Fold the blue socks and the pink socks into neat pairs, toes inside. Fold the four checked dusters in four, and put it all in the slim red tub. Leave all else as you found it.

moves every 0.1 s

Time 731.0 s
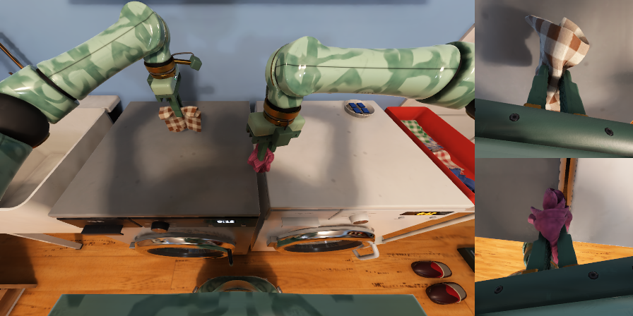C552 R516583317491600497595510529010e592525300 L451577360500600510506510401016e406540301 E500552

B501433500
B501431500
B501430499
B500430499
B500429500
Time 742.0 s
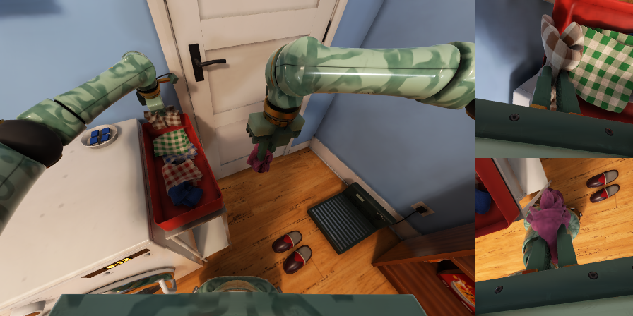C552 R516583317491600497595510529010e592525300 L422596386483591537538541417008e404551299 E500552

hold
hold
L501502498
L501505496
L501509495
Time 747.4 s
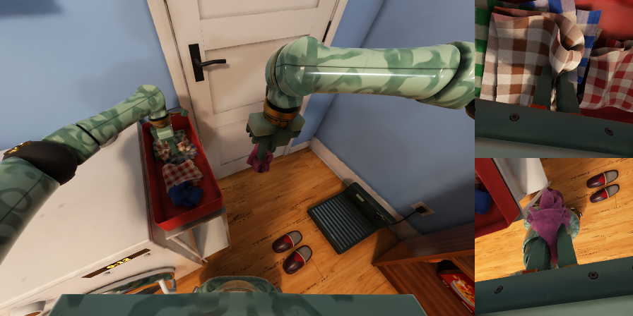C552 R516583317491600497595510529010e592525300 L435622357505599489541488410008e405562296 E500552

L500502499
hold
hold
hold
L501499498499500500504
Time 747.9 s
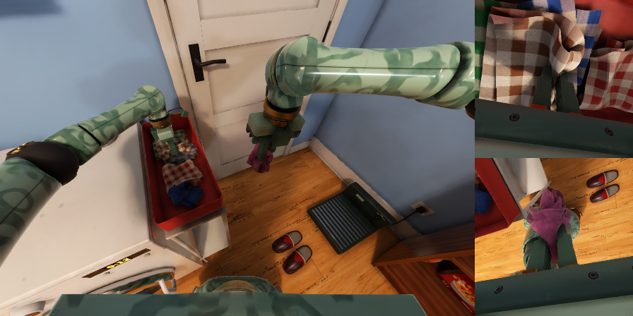C552 R516583317491600497595510529010e592525300 L435622357506599488541487410008e405562296 E500552

L502499496499500500517
L502499495499500500500
L502498494499500499510
L502498494499500499500
L503498495498500499510
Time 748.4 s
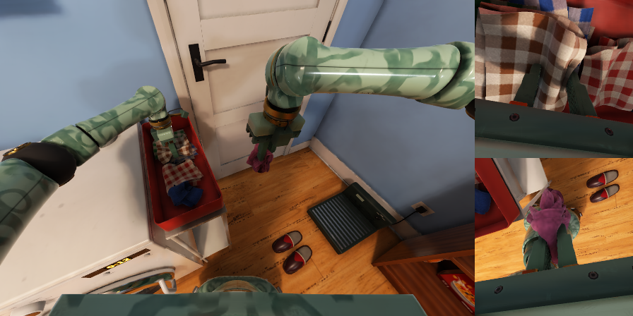C552 R516583317491600497595510529010e592525300 L436622354507599486541485410035e404562295 E500552

L503498495
L503498494499500500510
L502499494499500500500
L502498494499500499510
L502498494499500499500
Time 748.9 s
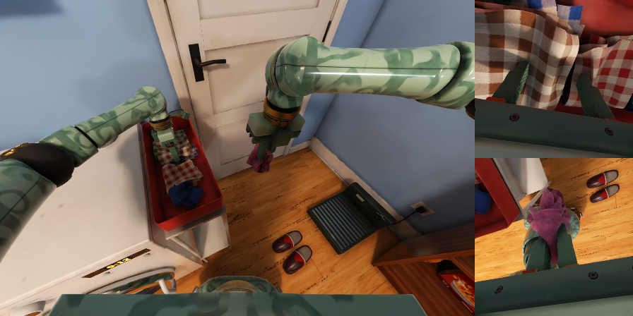C552 R516583317491600497595510529010e592525300 L437621352507598484541482410065e403562295 E500552

L502498494499500499500
hold
L501499499499500500500
hold
hold
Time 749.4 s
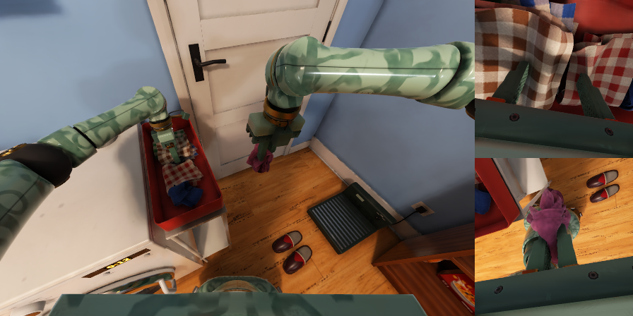C552 R516583317491600497595510529010e592525300 L438621350508598482540480411065e402562295 E500552

L500494499
L500488499
L500482500
L500479499
L497476498502500501500
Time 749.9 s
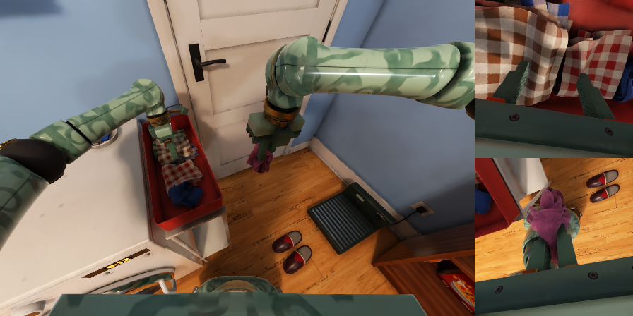C552 R516583317491600497595510529010e591525300 L438614350508598482540481411065e401559295 E500552

L493474496503500502500
L489473495505500502500
L486473494506500502500
L486475494506500503500
L488478495505500503500
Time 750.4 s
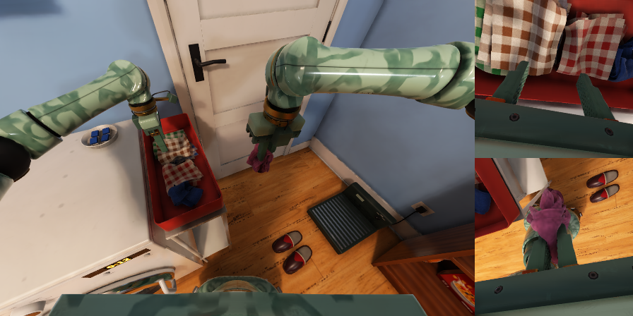C552 R516583317491600497595510529010e592525300 L432601348504600492541491409065e392552291 E500552

L492484496503500502500
L494489497502500501500
hold
hold
hold
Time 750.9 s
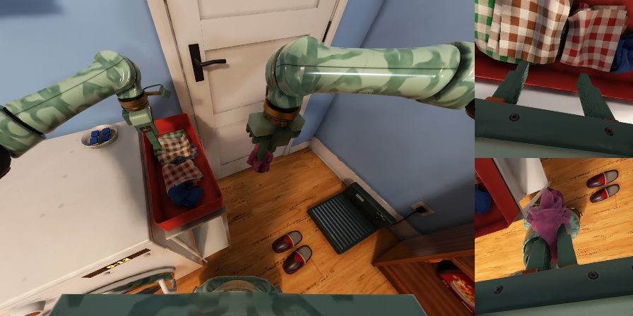C552 R516583317491600497595510529010e592525300 L429596347502600496541495409065e388549289 E500552

B500501505
B499504518
B498508535
B496511550
B496513561
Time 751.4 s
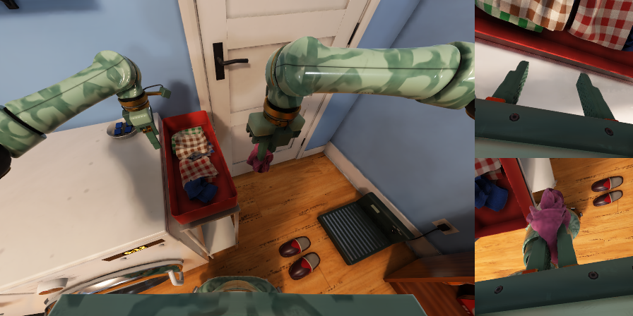C552 R516583317490600497595510529010e594525298 L429596347502600495541495409065e391549292 E500552

B496513564
B496512559
B496510547
B498507531
B499503513
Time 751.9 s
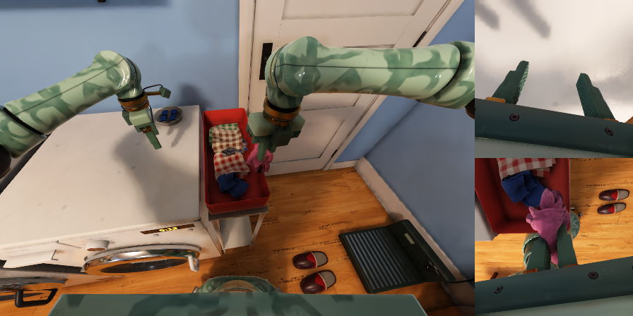C551 R516583317491600497595509529010e592525300 L430596347502600496541495409065e389549289 E500552

hold
hold
hold
hold
hold
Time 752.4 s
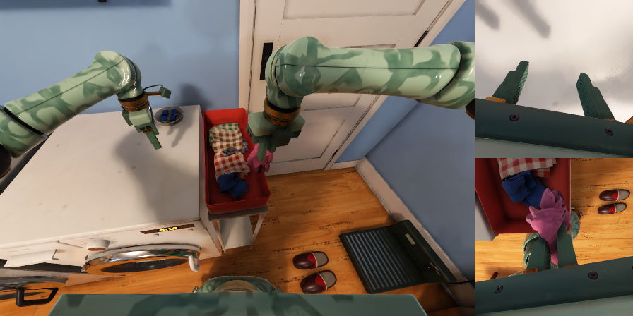C552 R516583317491600497595510529010e592525300 L429596347502600496541495409065e389549289 E500552

hold
R496501503501501501500
R490502508502502502500
R486504513503503503500
R483504516504504503500
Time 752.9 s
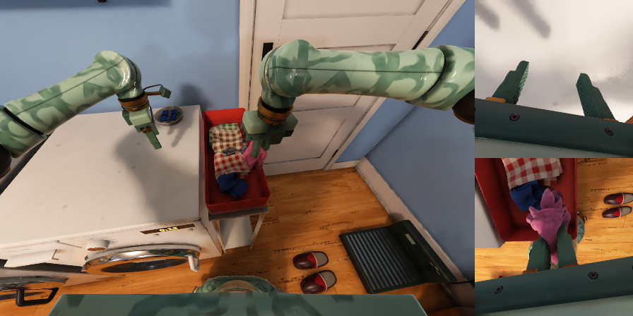C552 R513584320488599500596511527010e589527301 L429596347502600496541495409065e389549289 E500552

R481504517504505504500
R480505517505505504500
R481505517505505504500
R481505517504505504500
R481507516504504504500
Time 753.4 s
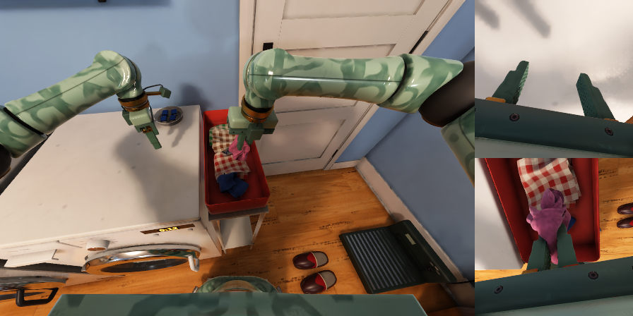C552 R502588331482598509597516518010e582530304 L429596347502600496541495409065e389549289 E500552

R481509515504503504500
R481512513503502503500
R481514512503501503500
R481515511503500503500
R482515511
